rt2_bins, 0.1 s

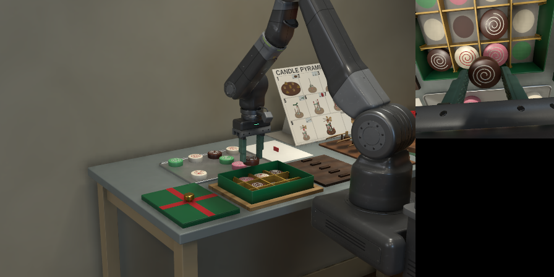R 524 101 90, 0 0 -100, -12 99 0, 50. Base. Camera -1036 982 685, 87 -41 -29, -43 -90 -1

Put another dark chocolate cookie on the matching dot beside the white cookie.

0 115 119 126 128 128 128 145 128 128 128
